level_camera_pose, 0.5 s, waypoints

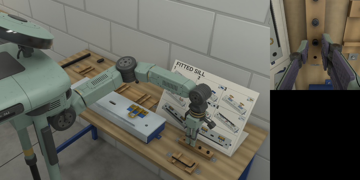R 259 924 914, 0 100 0, -65 0 -76, 25. Base. Camera 976, 0 59 81, 100 -1 0
R565731478500600500435500424025 B500500500

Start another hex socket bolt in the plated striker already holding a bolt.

R565733478500600500435500424000
